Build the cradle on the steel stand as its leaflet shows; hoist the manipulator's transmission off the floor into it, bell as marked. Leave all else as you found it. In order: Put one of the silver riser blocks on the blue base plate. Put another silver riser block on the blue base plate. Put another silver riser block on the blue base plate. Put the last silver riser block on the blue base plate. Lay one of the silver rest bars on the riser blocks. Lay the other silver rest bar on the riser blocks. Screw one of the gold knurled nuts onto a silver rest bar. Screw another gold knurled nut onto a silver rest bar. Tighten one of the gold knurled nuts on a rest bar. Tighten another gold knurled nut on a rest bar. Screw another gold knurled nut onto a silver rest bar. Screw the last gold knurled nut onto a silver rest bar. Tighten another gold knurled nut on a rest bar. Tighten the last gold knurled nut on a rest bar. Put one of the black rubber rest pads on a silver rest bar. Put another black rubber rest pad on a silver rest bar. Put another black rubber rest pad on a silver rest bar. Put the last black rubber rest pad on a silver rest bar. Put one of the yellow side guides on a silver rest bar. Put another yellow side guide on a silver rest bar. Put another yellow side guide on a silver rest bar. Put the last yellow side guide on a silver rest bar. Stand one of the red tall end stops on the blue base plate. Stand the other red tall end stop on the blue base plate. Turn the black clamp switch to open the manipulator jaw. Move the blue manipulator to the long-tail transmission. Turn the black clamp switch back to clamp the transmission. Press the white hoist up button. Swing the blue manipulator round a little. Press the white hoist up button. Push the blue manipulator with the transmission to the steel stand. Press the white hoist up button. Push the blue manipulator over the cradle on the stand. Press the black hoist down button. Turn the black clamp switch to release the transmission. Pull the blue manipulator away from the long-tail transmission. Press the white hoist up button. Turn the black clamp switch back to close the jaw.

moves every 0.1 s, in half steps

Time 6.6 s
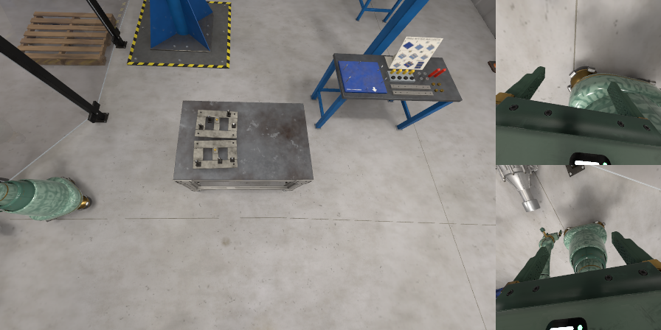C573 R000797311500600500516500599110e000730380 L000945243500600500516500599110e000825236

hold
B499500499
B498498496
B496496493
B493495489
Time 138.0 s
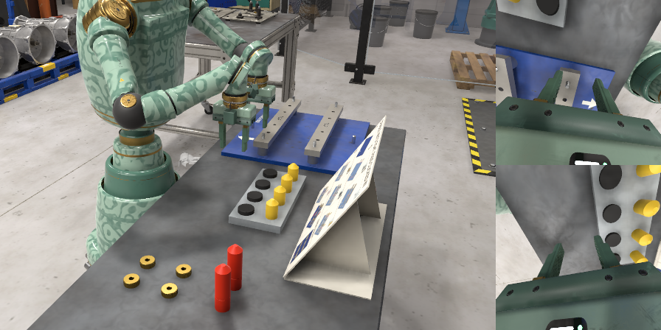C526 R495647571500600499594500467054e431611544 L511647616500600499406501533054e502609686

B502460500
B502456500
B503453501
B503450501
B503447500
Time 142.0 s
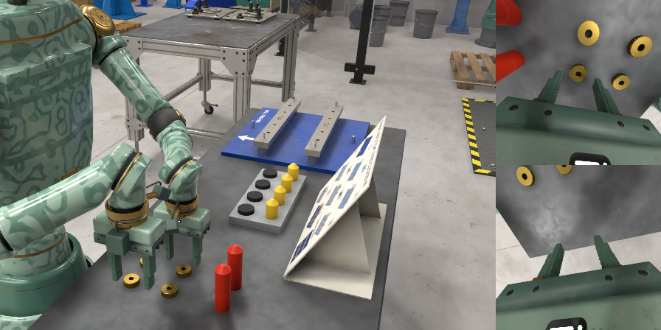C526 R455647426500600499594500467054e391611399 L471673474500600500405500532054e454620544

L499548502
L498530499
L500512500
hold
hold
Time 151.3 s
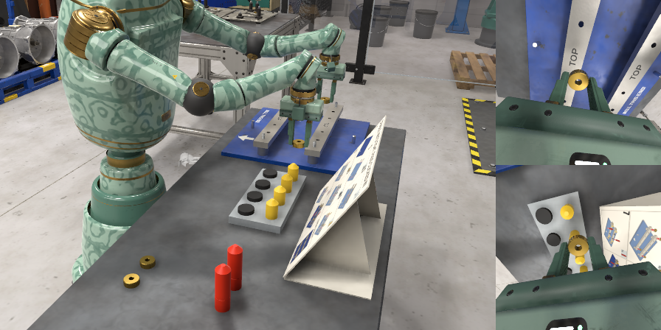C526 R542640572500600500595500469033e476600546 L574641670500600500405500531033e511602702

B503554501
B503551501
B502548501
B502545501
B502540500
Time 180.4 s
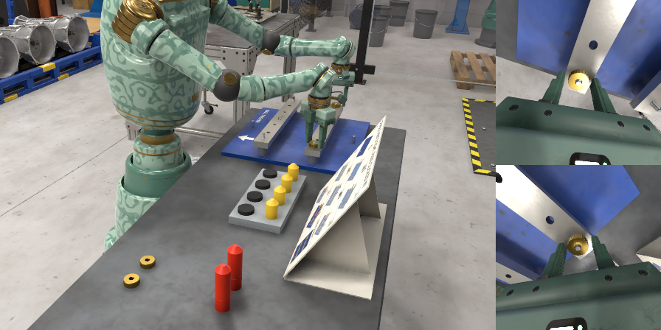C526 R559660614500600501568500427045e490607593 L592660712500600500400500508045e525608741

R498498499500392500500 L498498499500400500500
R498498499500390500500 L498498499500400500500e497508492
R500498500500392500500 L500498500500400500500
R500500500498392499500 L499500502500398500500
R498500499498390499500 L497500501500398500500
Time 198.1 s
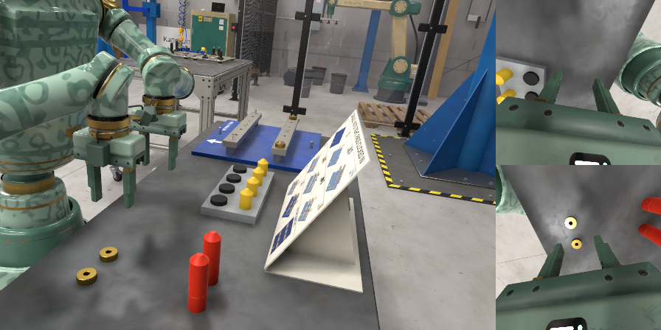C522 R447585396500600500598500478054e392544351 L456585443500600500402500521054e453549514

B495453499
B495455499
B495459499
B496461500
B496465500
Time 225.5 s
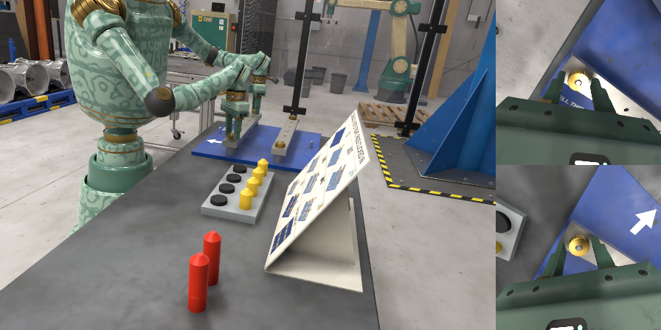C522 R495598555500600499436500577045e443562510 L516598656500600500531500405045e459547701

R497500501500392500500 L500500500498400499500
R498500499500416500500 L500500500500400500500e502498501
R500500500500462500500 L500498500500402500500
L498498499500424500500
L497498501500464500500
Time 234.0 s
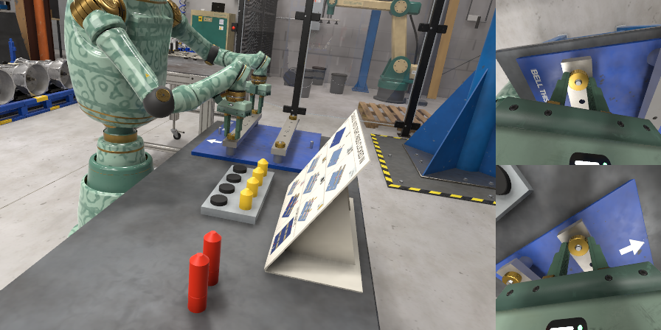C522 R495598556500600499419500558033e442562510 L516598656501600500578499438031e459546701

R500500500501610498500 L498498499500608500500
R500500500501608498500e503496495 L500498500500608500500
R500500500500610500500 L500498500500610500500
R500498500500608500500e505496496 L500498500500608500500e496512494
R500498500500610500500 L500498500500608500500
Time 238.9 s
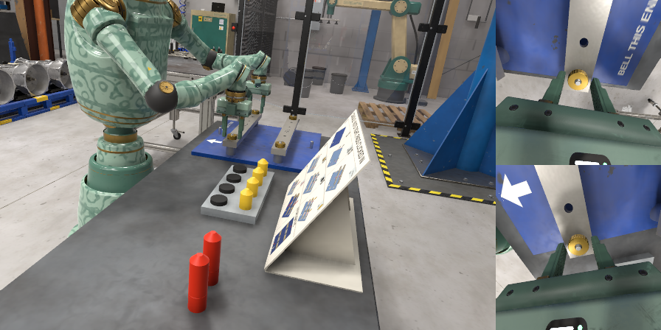C522 R495598556500600501599500486045e445557505 L516598656500600500402500518045e457551699

R500498500498392499500 L500498500500392500500
R498500499500392500500 L497498501500392500500
R498500499500394500500e494510508 L497500501500394500500e502494505
R500500500500394500500 L500500500500392500500
R500498500500392500500 L500498500500390500500
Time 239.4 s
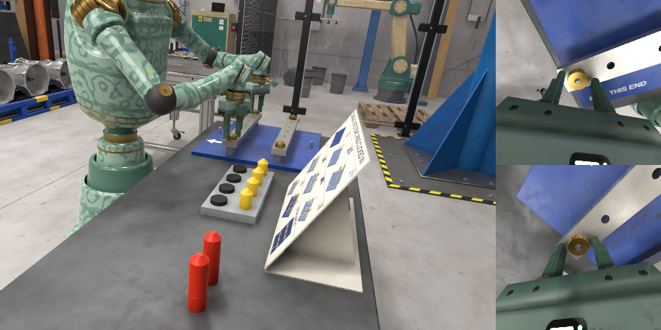C522 R495598556500600500562500579045e444559507 L516598657500600501435501424045e458549700

R500498500498390499500e495508509 L500498500498392499500
R498498499498392499500 L498500499498394499500
R498500499500392500500 L498500499499392502500e502496501
R501500498500394500500 L500498500499392502500
R500500500500394500500e495510511 L500498500500394500500
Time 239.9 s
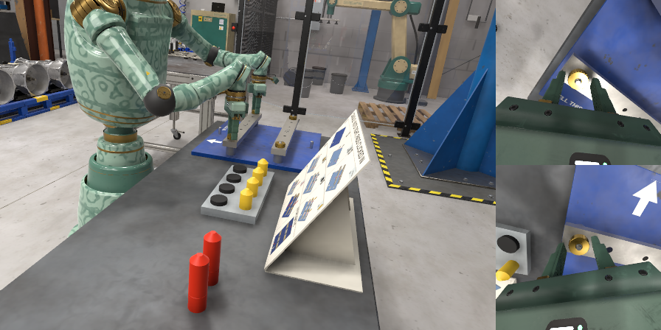C522 R495598555500600499463501593045e443561509 L516598656500600500533500406045e459546701

R499498502500392500500 L498498499500392500500
R497498501500392500500 L498498499500392500500
R498500499500392500500e494510508 L500498500500392500500e501496503
R500500500500416500500 L500498500500416500500
R500498500500460500500 L497500501500460500500
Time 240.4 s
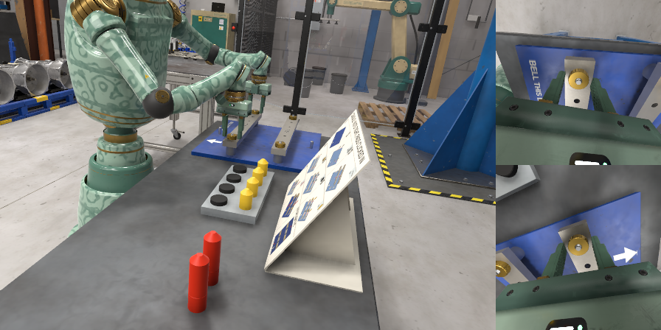C522 R495598556501600499404501530045e442563511 L516598656500600500594500466045e460545702

hold
hold
R500500500500500500460 L499498497500500500460
R500500500500500500460 L500500500500500500460
R497500501500500500460 L497500501500500500469
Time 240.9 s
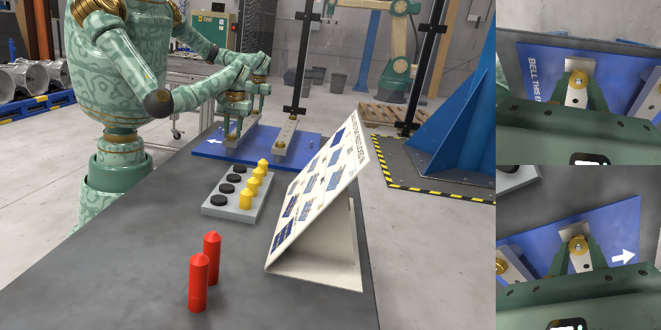C522 R495598556500600500404500528033e442563511 L516598656500600500595500468031e460544702

R500498500500500500490
R500498500500526500490 L497500501500526500500
R498498499500570500490e502496496 L497500501500570500500
R498498499500600500500 L498500499500600500500
R500498500500608500500 L498500499500608500500
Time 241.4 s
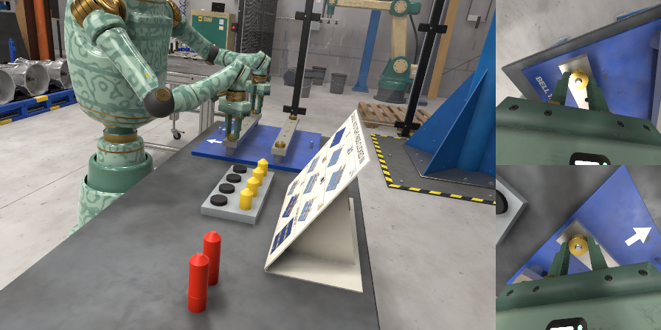C522 R495598556500600500434500575031e442562510 L516598656500600500563500422031e459545702

R500498500500608500490e504494493 L500500500500610500500e496512495
R500498500500608500490 L500500500500610500500
R500498500500610500490e503496495 L500500500500608500500
R500498500500608500500 L498500499500606500500
R500498500500608500500 L498498499500610500500e496512494
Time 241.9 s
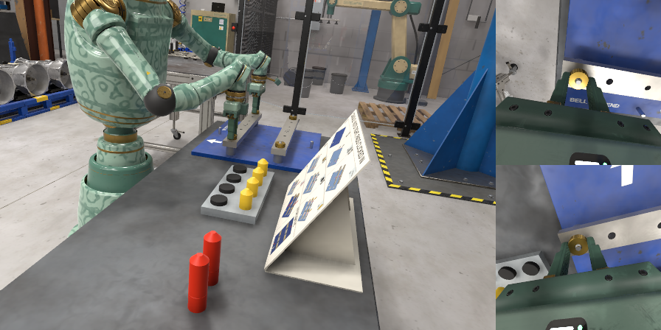C522 R495598556500600500532500595031e443560508 L516598657500600500465500406031e459547701

R498498499500606500500 L498498499500608500500
R498498499500608500500e503494495 L498498499500608500500
R498498499500608500500 L498498499500608500500
R500498500500610500500 L498498499500610500500
R500498500500608500500e503494495 L499498497500608500500e497512492
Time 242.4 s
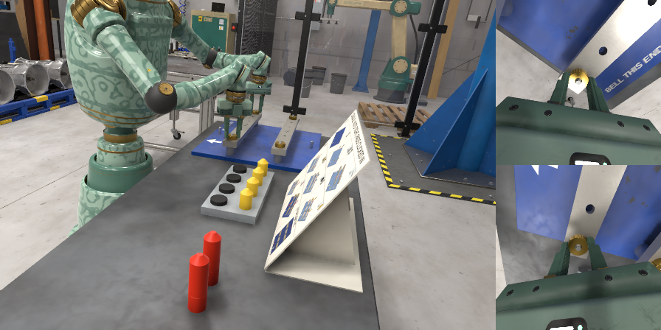C522 R495598556500600500598500520031e444558506 L516598657500600500401500484031e458549700

R498498499500608500500 L499498497500608500500
R498498499500608500500 L497498496500608500500
R498498499500608500500e505494496 L496498498500608500500e496510494
R498498499500608500500 L496498498500608500500
R498498499500608500500 L496498498500608500500
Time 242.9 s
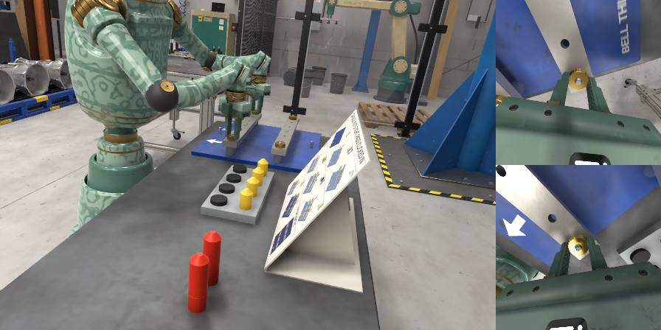C522 R495598556500600500566500425031e445556504 L516598657500600500437500578031e457552698

R498498499500608500500e505494496 L496498498500608500500e495510493
R498498499500608500500 L496498498500608500500
R498498499500606500500 L496498498500608500500
R498498499500608500500e505494496 L496498498500608500500e495510493
R498498499500608500500 L496498498500606500500
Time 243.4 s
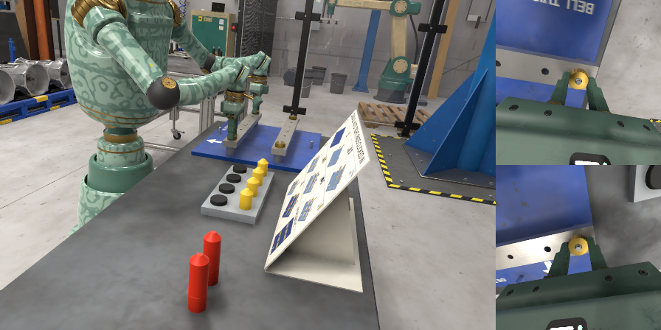C522 R495598556501600500468500405031e447554503 L516598656500600500535500594031e456555696

R498498499500608500500 L496498500500610500500
R498498499500608500500e504492497 L496498500500610500500e496512491
R498496499500584500500 L496498500500582500500
R498496499500540500500 L497498501500540500500
hold
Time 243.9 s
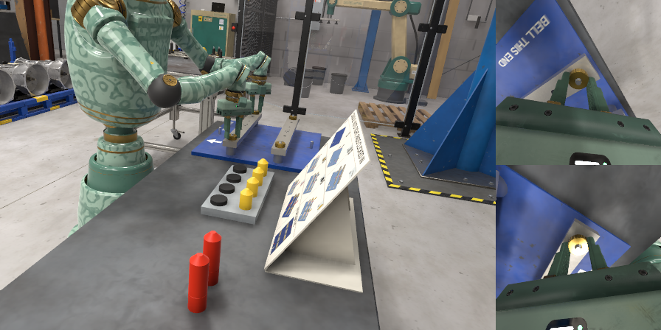C522 R495598556500600500415500447031e448552502 L516598656500600500587500549031e456557694

hold
R498496499500500500514 L497498501500500500514
hold
hold
hold
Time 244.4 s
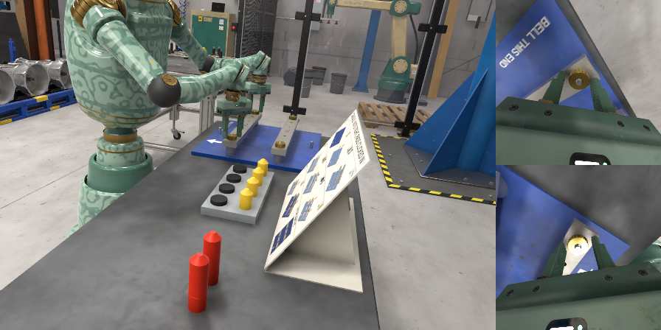C522 R495598556501600500415500448045e448552502 L516598656500600500587500548045e455557694

R500500500500492500500 L500498500500492500500
R500500500500456500500 L500498500500456500500
R499500502500418500500 L498498499500418500500
R499500502500402500500e495512506 L497498501500402500500e501494507
R498498499500400500500 L499498502500400500500
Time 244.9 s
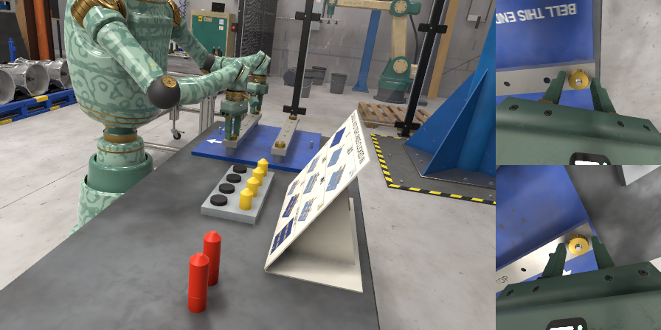C522 R495598556500600500462500408045e447554502 L516598656500600500543500590045e456555695

R498498499500400500500 L500500500500398500500
R500500500500402500500e495508506 L500498500500400500500e503494504
R499500502500400500500 L500498500500400500500
R498500499498400499500 L498500499500400500500
R500498500498400499500e495508506 L498500499500400500500
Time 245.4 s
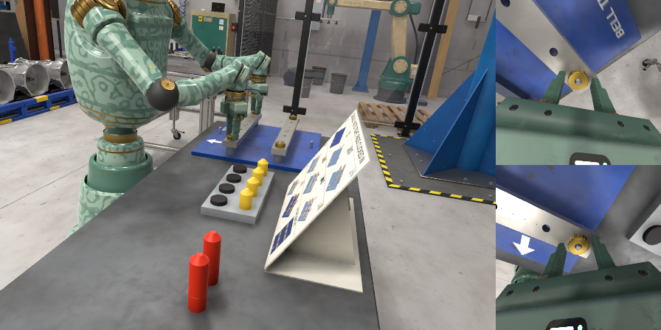C522 R495598556501600500554500416045e446555503 L516598656500600500449500586045e457553697

R500498500500398500500 L500498500500400500500
R500500500500400500500 L499498502500400500500e503494504
R498500499500400500500 L500498500500398500500
R497498501500398500500e495510509 L498500499500400500500
R500498500500400500500 L498498499500402500500
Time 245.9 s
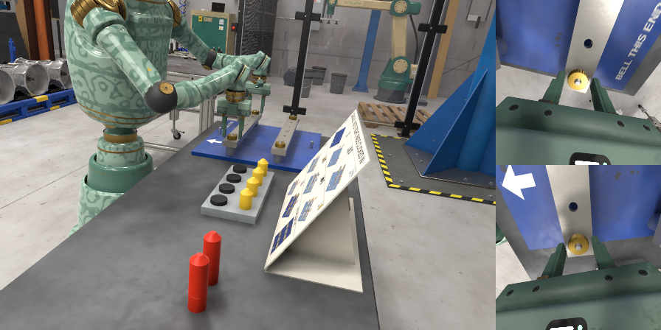C522 R495598556500600501600500498045e445558505 L516598656501600500400500507045e457551699

R500500500498400499500 L500498500500398500500e503494504
R498500499498400499500 L500500500500398500500
R498500499500398500500e494508508 L498500499500400500500
R500498500500400500500 L499498502500400500500
R500498500500400500500 L500498500499400502500
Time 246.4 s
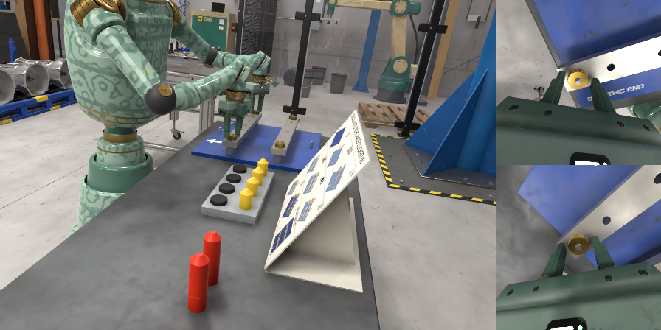C522 R495598556500600500558500581045e444559507 L516598656500600500438501421045e458548700

R500500500500400500500e496510507 L500498500499400502500e501496503
R500500500500400500500 L498498499500400500500
R497498501500400500500 L498498499500400500500
R498498499500398500500e494508508 L499498502500398500500
R500500500500400500500 L498500499500400500500
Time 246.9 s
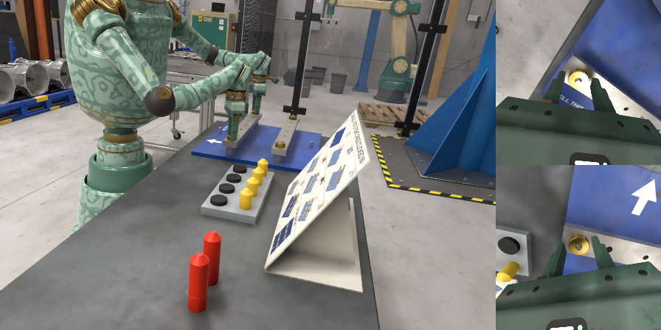C522 R495598556500600499466500594045e443561509 L516598657500600500530500405045e459546701

R500500500500400500500 L498500499500400500500e499498502
R500498500500398500500 L500498500498398499500
R498498499500400500500e494510508 L500498500498398499500
R498500499500408500500 L500498500500408500500
R499500502500442500500 L498498499500442500500
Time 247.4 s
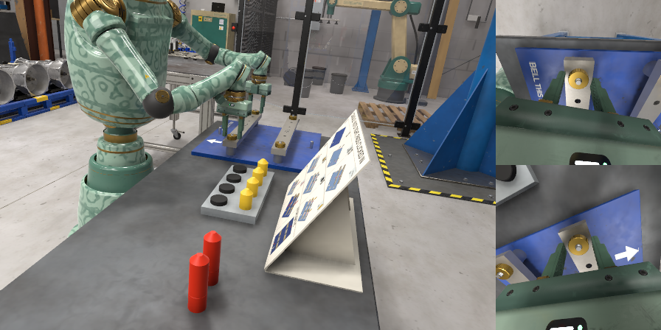C522 R495598556500600499405500532045e442563511 L516598656500600500594500465045e460544702

R500498500500480500500
hold
R500500500500500500460 L500500500500500500460
R500500500500502500460 L500500500500500500460
R500500500501502498469 L500500500500502500461
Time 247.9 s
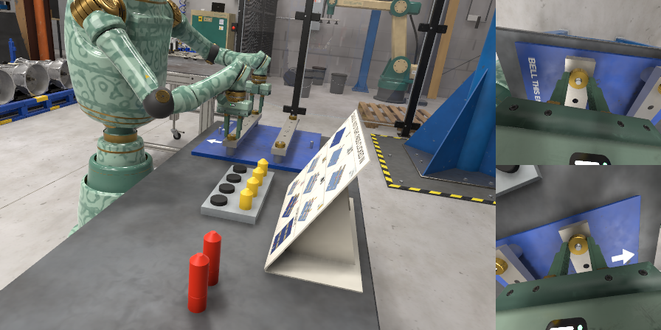C522 R495598556500600500404500528031e442563511 L516598656500600500595500468031e460544702

hold
R498500499498506499500 L497500501500506500500
R498500499498542499500 L497500501500540500500
R498500499500578500500e502496496 L497500501500578500500
R498500499500592500500 L498500499500592500500e496512494
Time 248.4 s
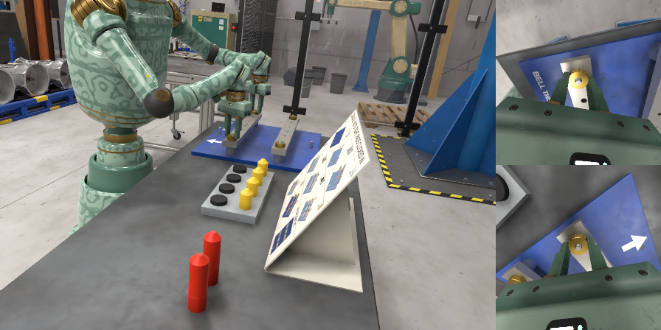C522 R495598556500600500423500564031e442563511 L516598656500600500575500433031e459544702

R498500499500596500500 L498500499500594500500
R498500499500596500500 L500500500500596500500
R498500499500596500500e503494495 L500500500500596500500
R500500500500598500500 L500498500500596500500
R500500500500596500500 L498498499500594500500e496510495
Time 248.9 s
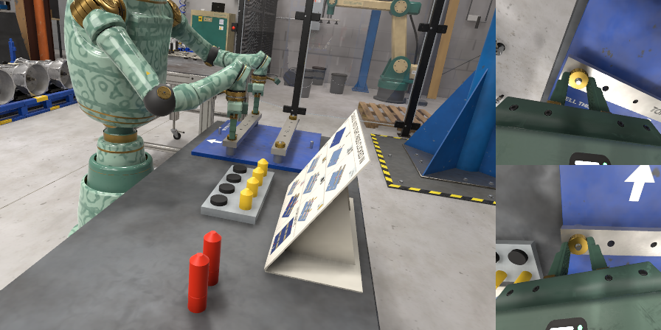C522 R495598556500600500505500600031e443561509 L516598657500600500493500400031e459546701

R498500499500596500500 L498498499500596500500
R498500499500598500500e503496495 L498498499500598500500
R500498500500600500500 L498498499500600500500
R500498500500602500500 L498498499498600499500
R500500500500602500500e503496495 L499500497498598499500e496512495
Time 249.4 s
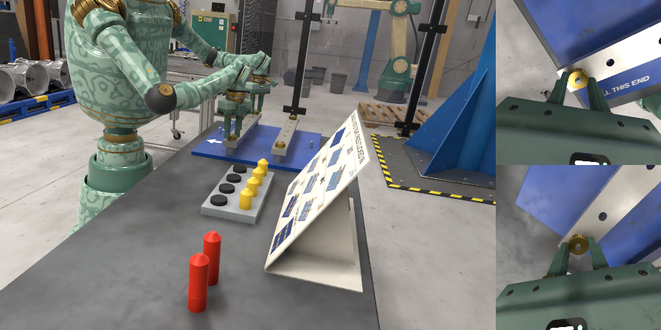C522 R495598556500600500583500556033e444559506 L516598657500600500416500445033e458548700

R498498499500602500500 L499500497501598498500
R498498499500598500500 L499500497500596500500
R499500497500592500500e502494496 L498498499500594500500
R498500499500560500500 L497498501500560500500
L498498499500520500500
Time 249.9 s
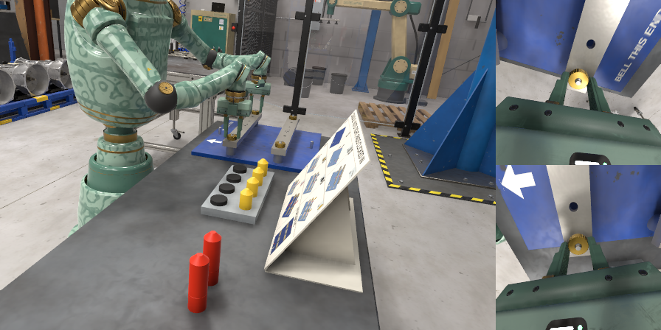C522 R495598556501600500599500488033e445558505 L516598657501600500401500512033e458550699

hold
hold
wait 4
R498500499500500500521 L498498499500500500522
hold
hold
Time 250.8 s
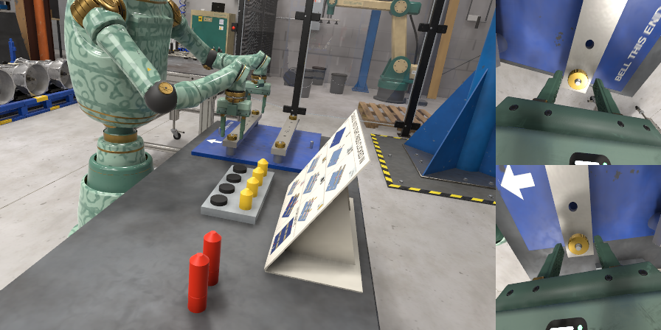C522 R495598555501600500599500487054e445558505 L516598656501600500401500513055e458550699

L499500502
R500474500 L500474500
R500432500 L499430497
R514424482500506500504 L495418475500500500503e529464504
R537456454499514502500 L492444437499502502500e540484475
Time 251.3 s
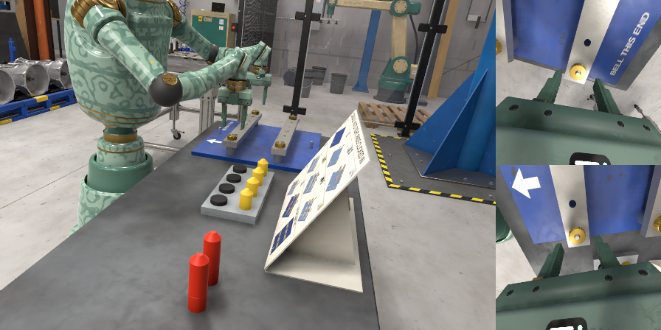C522 R496587554501600500599499486054e449551502 L516586654501600500401501513058e461545700

R542482449499514502500 L490474405e546500454
R520494474 L489492393500502500500e546510441
R503498495501502498500 L488500393500504500500
L488502393
L488502393498504499500
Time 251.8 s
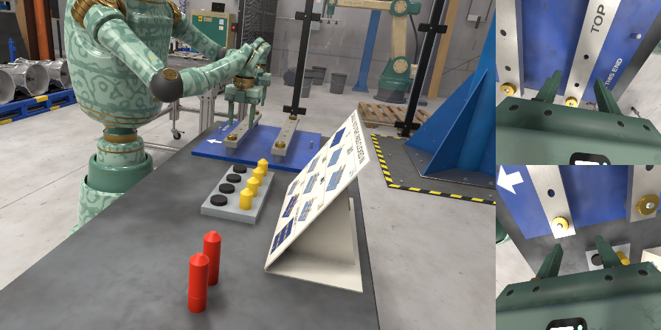C522 R502585548500600500598500479058e450548500 L513584626500600501401500516058e474546684

L489502393e530512419
L488502393500502500500e527512413
L488502393500504500500e523506411
L488502393498504499500e517504410
L488502393e512504407
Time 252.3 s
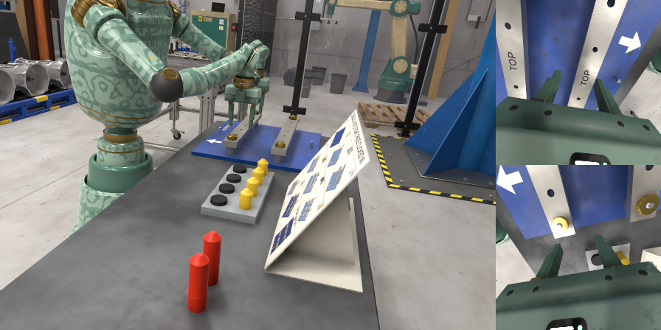C522 R502585548501600500598500479058e450548500 L510585596500600501402500519058e481548659

L490502419498502499500
L494500463
L499500493
hold
hold
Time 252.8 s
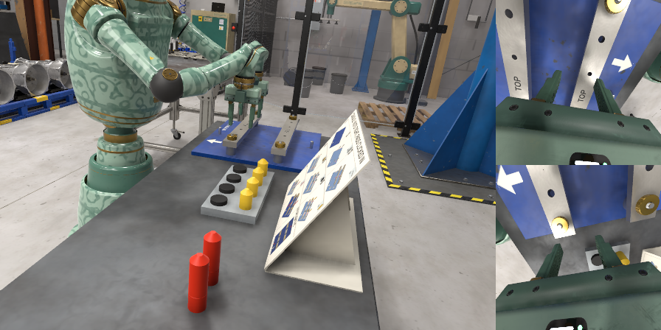C522 R502585548501600500598499479058e450548500 L509585585500600500402500520058e482548650

hold
hold
L499502502
hold
L500500500
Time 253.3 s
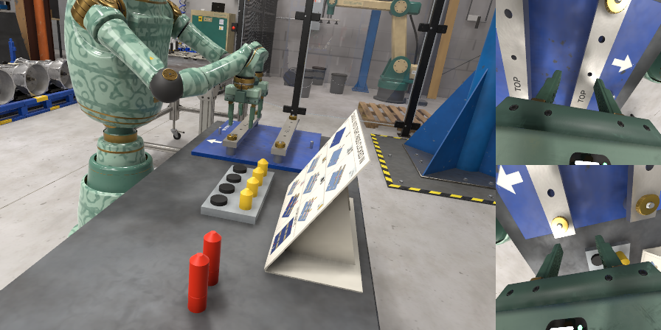C522 R502585548501600500598500479058e450548500 L509585585500600500402500520058e482548650

hold
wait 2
B501494500
B502483500
B504471500
B506461499
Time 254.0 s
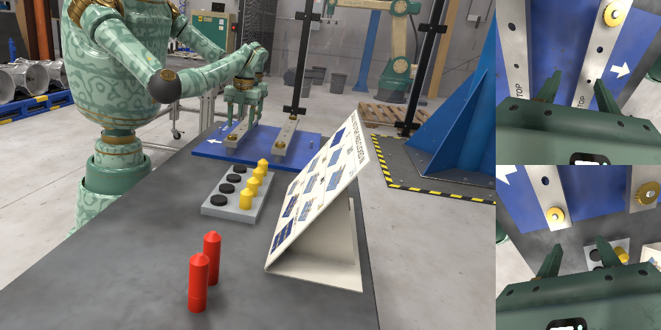C522 R501585541501600500598499479058e449548492 L508585578500600500402501520058e481548643

B506452499
B507444499
B508440499
B509438499
B509439499
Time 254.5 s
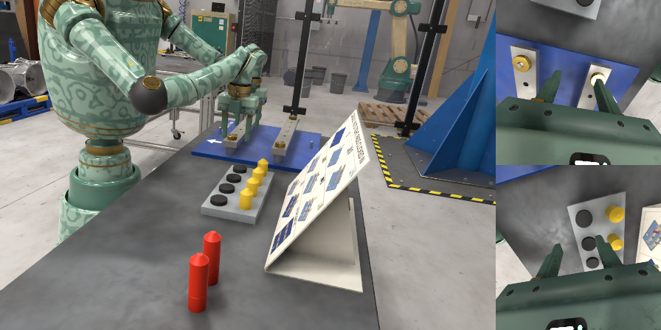C522 R499585508501600500598499479058e447548461 L506585546500600500402500521058e480548611

B508442499
B507447500
B506454500
R499498502 B504464499
B503475499
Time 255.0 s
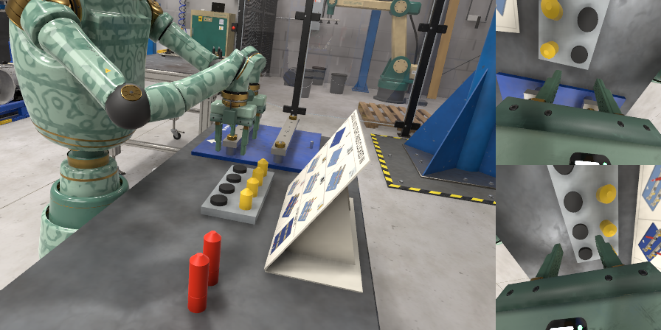C522 R497585480501600501598500478058e445548433 L504585518500600500402500521058e478548583

B502488500
hold
hold
hold
hold
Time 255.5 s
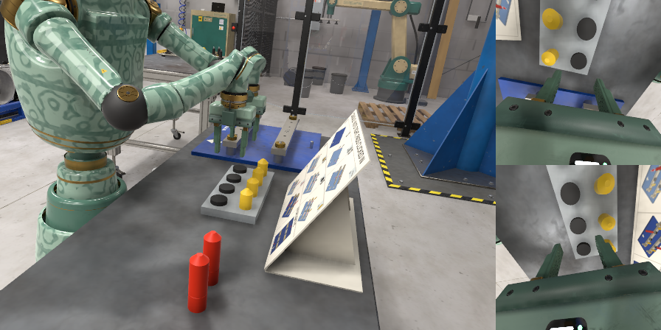C522 R496585478501600500598500478058e444548430 L504585515500600500402500521058e477548580

hold
hold
R499534502 L499534502
R499570502 L499570502
R498582504 L497582501
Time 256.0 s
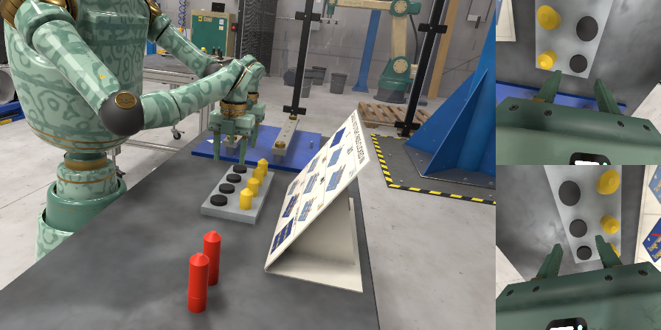C522 R496593478500600500598500478058e442553432 L504593515500600500402500521058e474553580

R500576504 L499576502
R499568502 L499568502
R497556501 L499556502
R498536499e486520513 L498538499
R500520500 L498520499
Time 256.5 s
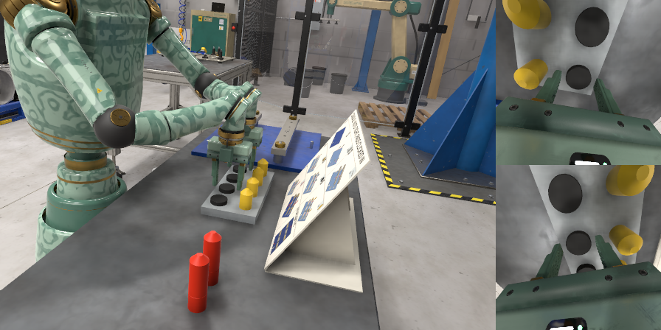C522 R496610478500600500598500478058e437561437 L504610515500600500402500521058e468560578

R499508502 L499508502
hold
hold
R500498500500500500460 L500498500500500500460
R500498500500500500460 L500498500500500500460
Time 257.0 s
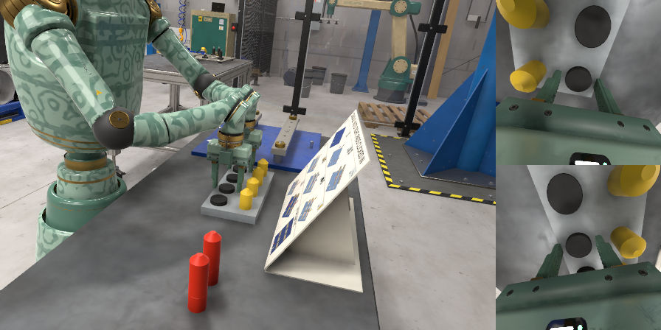C522 R496611478500600500598500478049e436562438 L504611516500600500402500521055e468561578

R500500500500500500460 L498498499500500500460
R500500500500500500490 L498498499500500500490
R500492500500500500490 L500492500500500500490
R500452500500500500490 L500452500500500500490e508490502
R497410501 L500410500
